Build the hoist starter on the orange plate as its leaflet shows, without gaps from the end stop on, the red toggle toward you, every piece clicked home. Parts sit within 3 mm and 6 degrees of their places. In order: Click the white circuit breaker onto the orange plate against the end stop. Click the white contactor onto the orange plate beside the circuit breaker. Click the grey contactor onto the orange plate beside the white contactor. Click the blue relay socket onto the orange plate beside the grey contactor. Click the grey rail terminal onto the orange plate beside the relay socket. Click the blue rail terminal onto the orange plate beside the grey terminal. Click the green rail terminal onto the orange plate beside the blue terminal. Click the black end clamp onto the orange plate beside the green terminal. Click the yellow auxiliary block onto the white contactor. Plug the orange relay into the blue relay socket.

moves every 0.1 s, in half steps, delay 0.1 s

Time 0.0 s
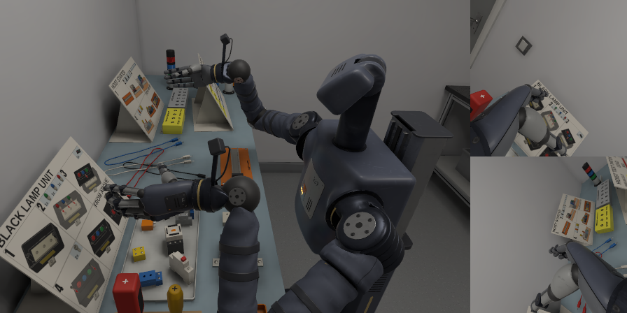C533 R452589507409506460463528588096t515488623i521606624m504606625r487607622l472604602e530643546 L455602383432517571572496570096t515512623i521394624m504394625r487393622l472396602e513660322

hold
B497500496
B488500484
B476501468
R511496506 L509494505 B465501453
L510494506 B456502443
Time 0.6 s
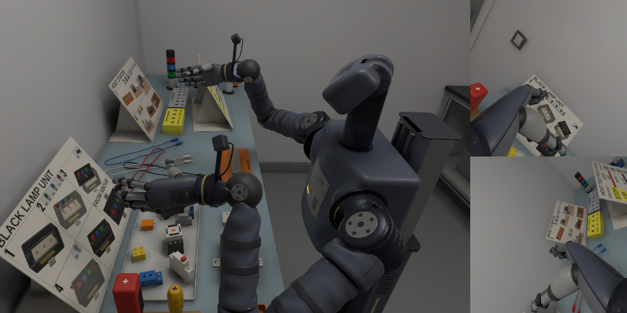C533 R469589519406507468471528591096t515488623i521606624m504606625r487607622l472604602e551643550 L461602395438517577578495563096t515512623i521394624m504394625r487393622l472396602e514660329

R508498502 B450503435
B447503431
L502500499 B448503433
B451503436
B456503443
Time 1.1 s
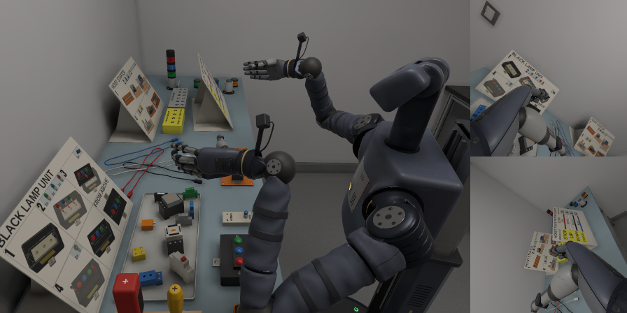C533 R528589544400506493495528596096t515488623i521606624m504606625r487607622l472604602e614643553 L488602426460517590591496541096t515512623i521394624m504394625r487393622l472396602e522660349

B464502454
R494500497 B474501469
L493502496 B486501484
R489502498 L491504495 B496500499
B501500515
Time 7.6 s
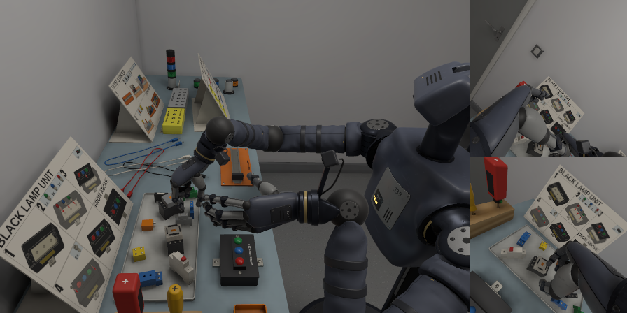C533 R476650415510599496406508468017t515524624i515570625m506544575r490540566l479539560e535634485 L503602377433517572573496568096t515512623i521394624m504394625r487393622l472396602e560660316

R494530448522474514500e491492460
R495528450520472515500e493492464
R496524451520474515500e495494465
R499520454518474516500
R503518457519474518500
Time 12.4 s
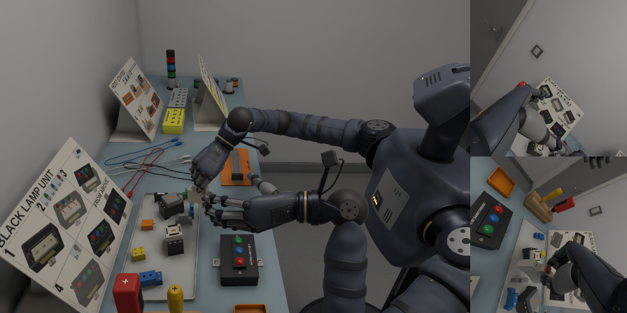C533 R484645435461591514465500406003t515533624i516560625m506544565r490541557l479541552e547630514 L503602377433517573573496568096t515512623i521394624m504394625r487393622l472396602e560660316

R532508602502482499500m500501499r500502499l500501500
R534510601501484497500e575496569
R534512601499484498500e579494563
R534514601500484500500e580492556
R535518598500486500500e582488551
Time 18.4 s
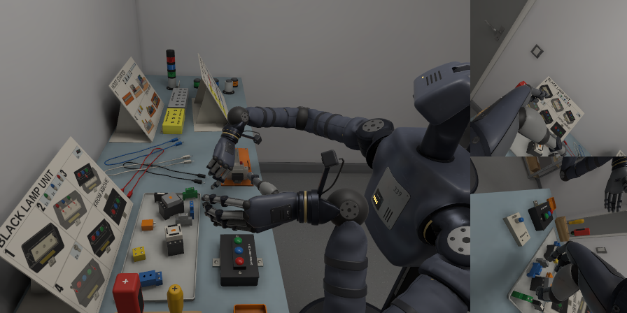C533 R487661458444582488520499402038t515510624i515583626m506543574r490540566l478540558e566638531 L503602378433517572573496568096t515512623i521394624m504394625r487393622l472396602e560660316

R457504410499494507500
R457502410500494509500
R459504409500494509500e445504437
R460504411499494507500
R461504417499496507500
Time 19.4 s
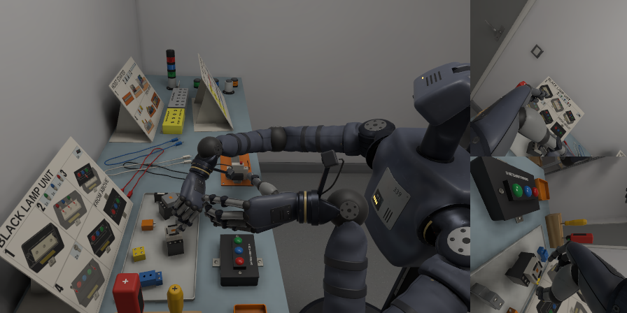C533 R467664416438576482529500404038t515510624i515583626m506543574r490540566l479539559e543642500 L503602377433517573573496568096t515512623i521394624m504394625r487393622l472396602e560660316

hold
hold
hold
R499508503498500501500
R497518503
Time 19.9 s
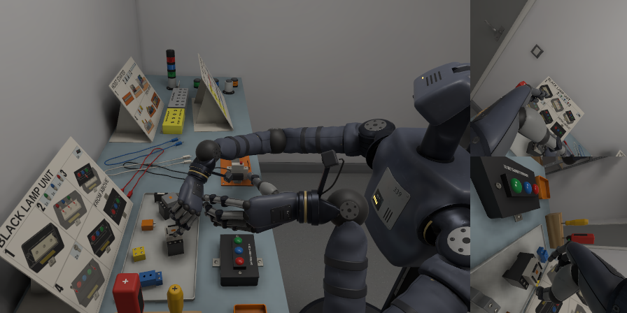C533 R466666416437575481529500404038t515510624i515583626m506543574r490540566l479539559e543643500 L503602377433517573573496568096t515512623i521394624m504394625r487393622l472396602e560660316

R496524502
R498526501
R500524500
R500516500
R500508500
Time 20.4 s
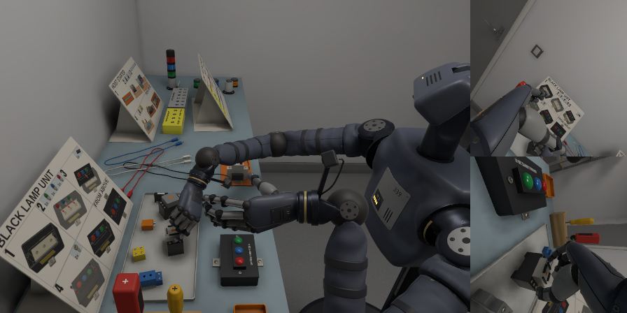C533 R466672416437575481529500404038t515510624i515583626m506543574r490540566l479539559e544646500 L503602377433517573573496568096t515512623i521394624m504394625r487393622l472396602e560660316

hold
hold
R502504499t500505500i500496500
R501506502500502500500i500495500
R501504502t500505500i500495500
Rt500504500i500495500
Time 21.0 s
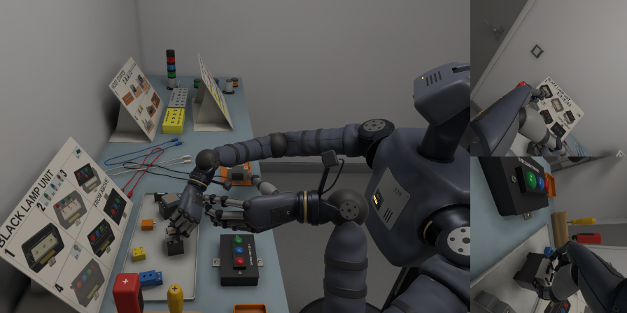C533 R466673416437575481528500404032t515514624i515579626m506543574r490540566l479539559e544647500 L503602377433517573573496568096t515512623i521394624m504394625r487393622l472396602e560660316

Rt500504500i500494500
Rt500503500i500494500
Rt500504500i500499499
R501496502t501506499i501492498
R502482504500502500500t502521495i503477494m500500497r500500498l500500498
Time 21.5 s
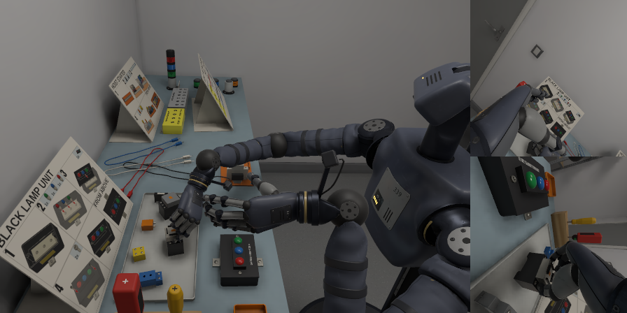C533 R466673416437575482528500404026t515518624i515575625m506543574r490540566l479539559e544647500 L503602377433517573573496568096t515512623i521394624m504394625r487393622l472396602e560660316

R503462507498506501500t503534490i505464488r500500497
R507446521498514501500t502538487i505462485m500500497r500500497l501500497e504470529
R514442537500524500500t503539486i506462485m500500497r500500497
R520446550500530500500m500500497r500500497l501501498
R525456561500534500500m500500497r500500497l500500498
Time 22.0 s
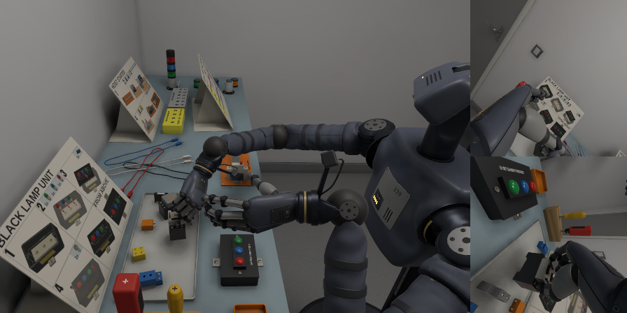C533 R468660424435575492511499401024t516519624i514572625m506543569r490540561l479540555e546640509 L503602377433517573573496568096t515512623i521394624m504394625r487393622l472396602e560660316

R528462568500536500500m500500497r500500497l500500498
R531466574500536500500
R532470578500536500500t502538486i507462485m500500497r500501497l500501498
R532474578499538498500
R532476578499538498500
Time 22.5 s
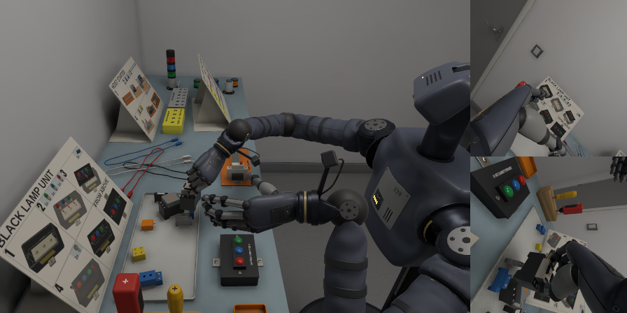C533 R477652446436575515476499403023t516520624i514573625m507543565r490541557l479541552e557636524 L503602378433517573573496568096t515512623i521394624m504394625r487393622l472396602e560660316

R535476579502536499500m500501498r499501499l500501499
R535478579502536499500
R534478577500536500500
R536482576500536500500t501538486m500501500r500502499
R536482576500536500500
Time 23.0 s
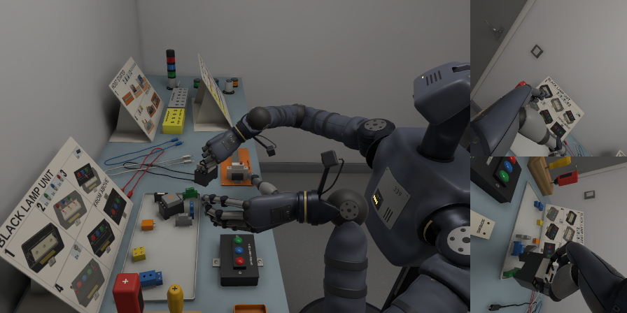C533 R487646469445575536444499417024t516520624i514573625m507545563r490542556l478542551e569632535 L503602377433517573573496568096t515512623i521394624m504394625r487393622l472396602e560660316

R536482576502536499500
R536482576501538497500
R535482574499538498500
R533486573500536500500
R534490570502536499500
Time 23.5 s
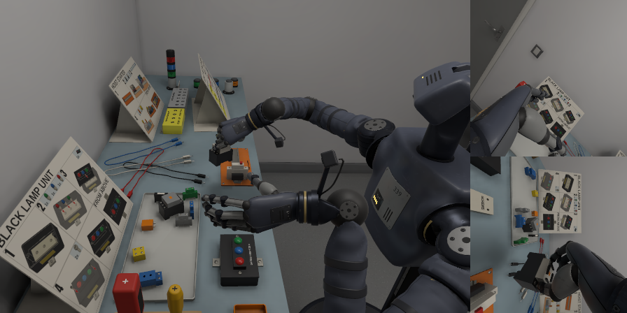C533 R498642490461576553419499442024t515520624i514573625m506545563r490543556l478542551e580627542 L503602377433517573573496568096t515512623i521394624m504394625r487393622l472396602e560660316

R535494568502536499500
R532502562500536500500
R529512555500536500500
R526526543502536499500
R523544531502536499500
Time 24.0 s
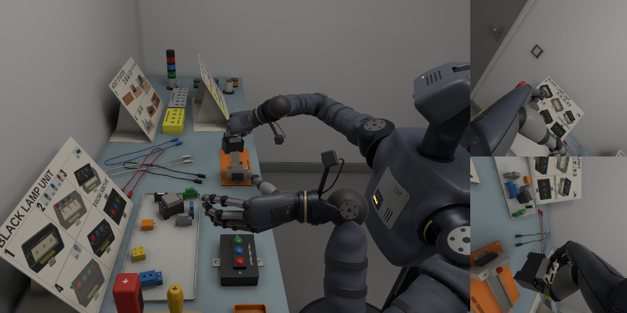C533 R507645507482576563404499473024t515520624i514573625m506545563r490543556l478542551e587625545 L503602378433517573573496568096t515512623i521394624m504394625r487393622l472396602e560660316

R517562519500532500500e497508499
R512574508500526500500
R508572503500516500500
R504566498499510498500
R504550498
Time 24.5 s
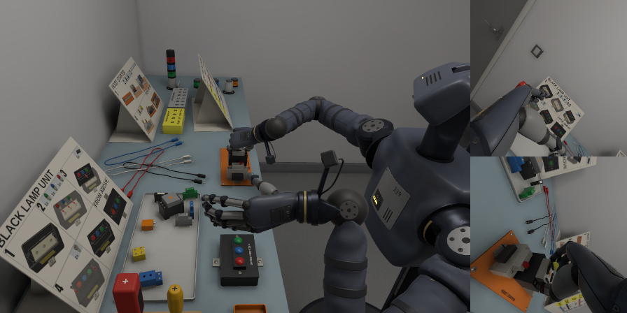C533 R511664510496576565400500494024t515520624i514573625m506545563r490543556l478542551e586630544 L503602378433517573573496568096t515512623i521394624m504394625r487393622l472396602e560660316

R502534499502502499500
R502516499
R501504497
hold
hold
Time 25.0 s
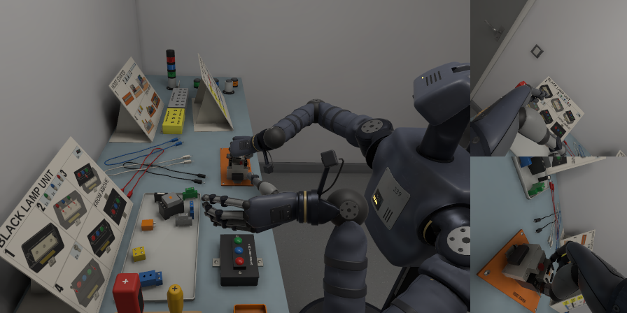C533 R511669510497575566400500495024t515520624i514573625m506545563r490543556l478542551e586631544 L503602378433517573573496568096t515512623i521394624m504394625r487393622l472396602e560660316

R498500496
R497506493504500498500
R497512493
R497514493504500498500
R498514495
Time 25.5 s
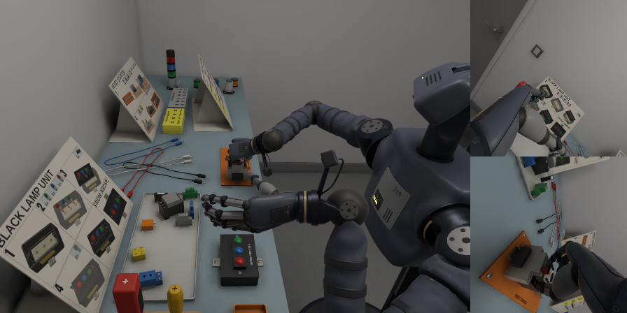C533 R510671509498574567400501495024t515520624i514573625m506545563r490543556l478542551e583633542 L503602378433517573573496568096t515512623i521394624m504394625r487393622l472396602e560660316

R499516498
R500516500
R501522502500500500500
R501528502
R501530502
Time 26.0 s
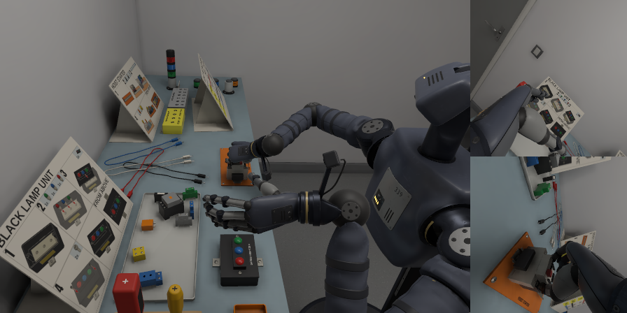C533 R510673508497573568400499496024t511519624i514572625m506545563r490543556l478542551e583635542 L504602377433517573573496568096t515512623i521394624m504394625r487393622l472396602e560660316

R500530504
R500528504
R500520504
R500510504
R500500504
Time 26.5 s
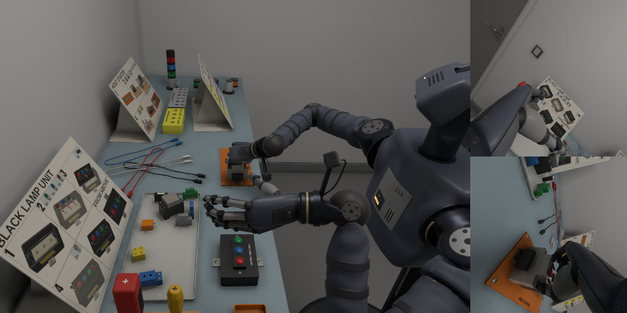C533 R510673508497573568400499496024t511520624i514573625m506545563r490543556l478542551e583635542 L504602377433517573573496568096t515512623i521394624m504394625r487393622l472396602e560660316

R499494503
R499494503
R501494502
hold
hold
R500498500t501521496i503480495
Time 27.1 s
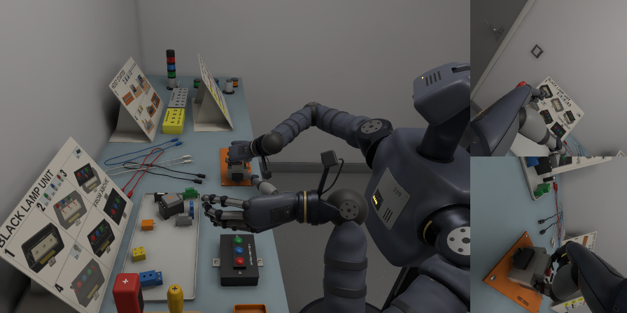C533 R510672508497574568400501495026t515518624i515573625m506545563r490543556l478542551e583634542 L503602377433517573573496568096t515512623i521394624m504394625r487393622l472396602e560660316

Rt499500500i499500500
R500496500500500500500t500499500i500502500
R500492500t500498500i500503500
R496480495500498500500t500498500i500503500
R490468487500496500500t500493499i500507500m500499503r500499502l500499501
R472460471500490500500t500492499i500507500m500499506r500497503l500500503
R454458455500486500500t500495500m500500506r500499505l500499503
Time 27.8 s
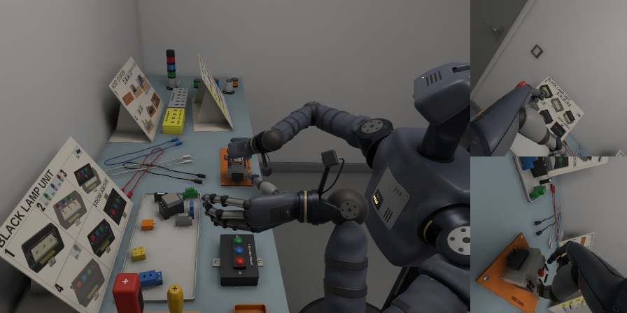C533 R508666507495574567400500493035t515512624i515580625m506544565r490542557l478541552e580634541 L503602378433517573573496568096t515512623i521394624m504394625r487393622l472396602e560660316

R440468439498482501500t500499501m500500506r500499503l501497504
R433480429498478501500t500502501m500499505r500500502l501498504e435506457
R433490423500476500500m500499504r500500502l501499503
R433496423500476500500r500500502
R434502420498478501500r500500502l500500502
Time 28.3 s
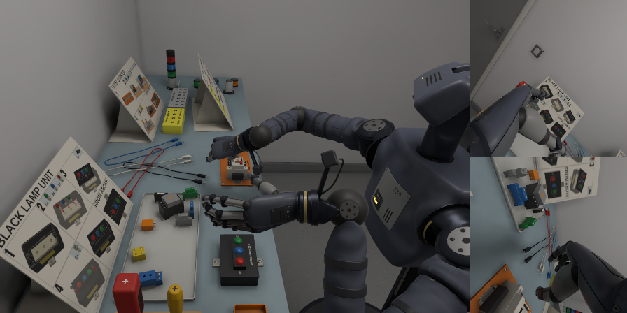C533 R490660488483574565404501473038t515510625i515583625m506543573r490541562l479539557e562637529 L503602377433517572573496568096t515512623i521394624m504394625r487393622l472396602e560660316

R434504420498478501500r500500502
R434506422499478503500r500500502
R434506422499478503500r500500502
R437506423498478501500
R439506427498478501500e463496446
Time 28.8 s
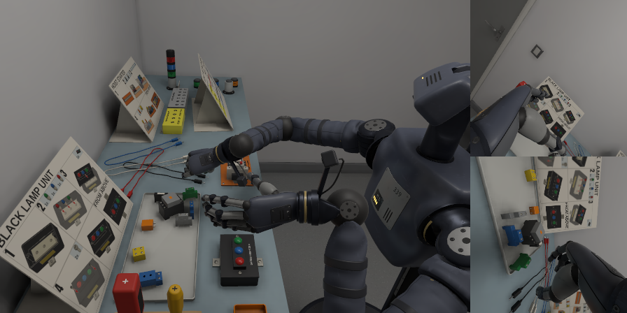C533 R470661466470575559411500454038t515510625i515583625m506543574r490541565l478539559e549639513 L503602377433517572573496568096t515512623i521394624m504394625r487393622l472396602e560660316

R447508436498480501500
R457510447499482503500
R468514464499488503500
R482514480498494501500
R491510491500496500500
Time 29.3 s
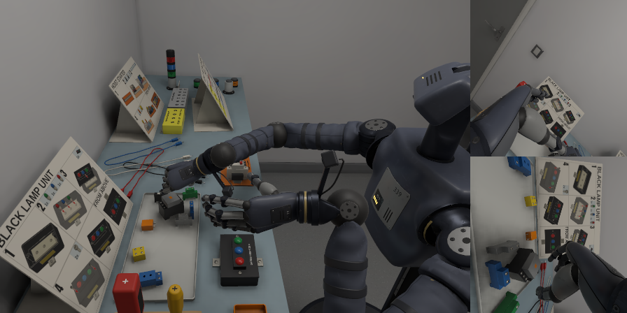C533 R458664451461575554419500442038t515510625i515583625m506543574r490541566l478539559e543639503 L503602377433517573573496568096t515512623i521394624m504394625r487393622l472396602e560660316

hold
hold
hold
R500510500
R498522501
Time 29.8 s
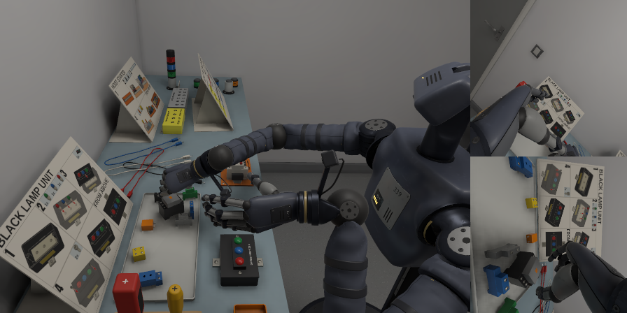C533 R457665451461575553419500441038t515510625i515583625m506543574r490541566l478539559e543640503 L503602377433517573573496568096t515512623i521394624m504394625r487393622l472396602e560660316

R498528501
R498528501
R500524500
R500516500498500501500
R500508500
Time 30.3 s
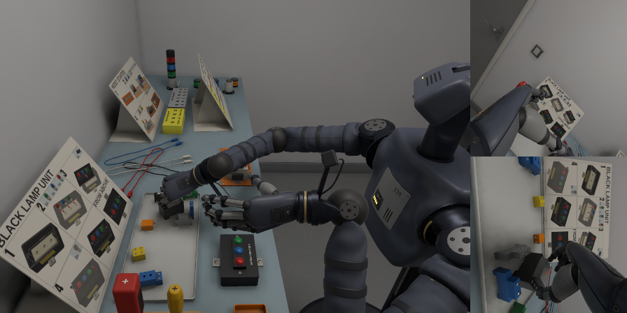C533 R457672450460575553419499441038t515510625i515583625m506543574r490541566l478539559e544643502 L503602377433517573573496568096t515512623i521394624m504394625r487393622l472396602e560660316

hold
hold
hold
R503500501502502499500t500504500i500495500
hold
Rt500504500i500495500
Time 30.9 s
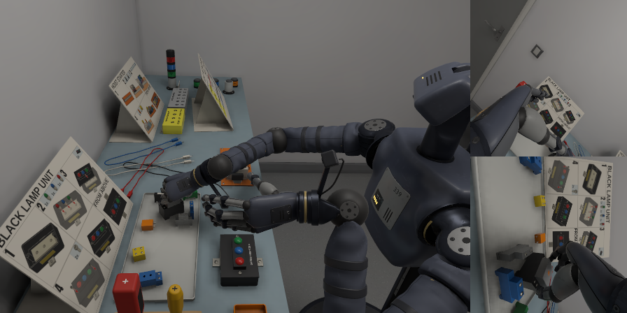C533 R457673451461575554419500442033t515513625i515579625m506543574r490541566l478539559e544643502 L503602377433517573573496568096t515512623i521394624m504394625r487393622l472396602e560660316

R500500500t500504500i500495500
Ri500495500
Rt500504500i500498500
Rt500505500i500501500
R503496501t500505500
R503480503t500507499i501491499
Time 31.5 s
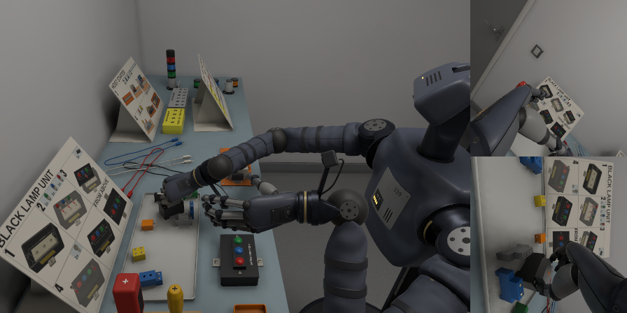C533 R457673451461575554419500442027t515518625i515577625m507543574r490541566l478539559e544643502 L503602377433517573573496568096t515512623i521394624m504394625r487393622l472396602e560660316

R503462507500502500500t502520495i503475494m500500498r500500498l501501498
R513446520500506500500t503533489i505462487m500500497r500500497
R528436538500510500500t503538486i506462485m500500497r500500497l501500497
R542442560500514500500t503539485i501461484m500500497r500500497l500500498e519472548
R551454576500518500500t506538486m500500497r500500497l500500498e528474558
